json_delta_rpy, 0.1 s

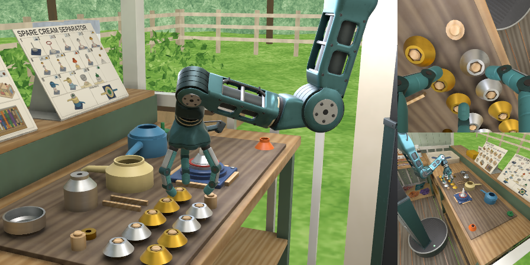R 410 -63 88, 0 0 -100, -1 100 0, 70, tips 0 -43 153, 38 22 153, -37 22 153. Base. Camera 546 991 491, -14 -96 -26, -99 15 0

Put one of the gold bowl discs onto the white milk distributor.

{"arm": {"position": {"x": 2.1, "y": -21.5, "z": -3.1}, "rotation": {"roll": 0.0, "pitch": 0.1, "yaw": -3.2}, "grip": 0.48}}
